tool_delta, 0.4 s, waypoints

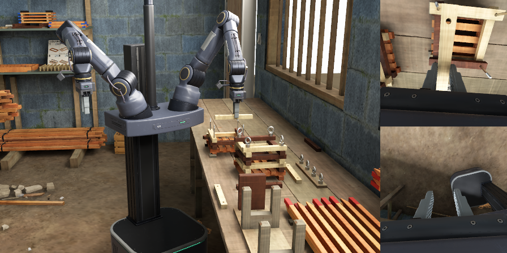R -437 387 1674, 0 100 0, -43 0 90, 38. L 215 475 1925, 0 100 0, -8 0 100, 21. Base. Camera 670, 0 27 96, 100 1 0

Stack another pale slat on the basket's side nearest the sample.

R500500500 L525478515500500500479 B500500500
